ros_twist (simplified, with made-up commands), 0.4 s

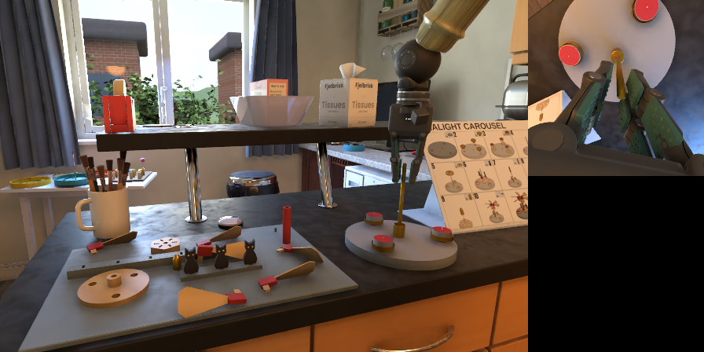R 461 -666 166, 2 0 -100, 100 2 2, 19. Base. Camera 390 101 311, 47 -86 -21, -88 -48 0

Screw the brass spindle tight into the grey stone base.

twist: {linear: {x: -0.001, y: 0.000, z: 0.001}, angular: {x: 0.00, y: 0.00, z: -0.12}}
gripper: {position: 0.000}
cmd_vel: {linear: {x: 0.000, y: 0.000}, angular: {z: 0.000}}
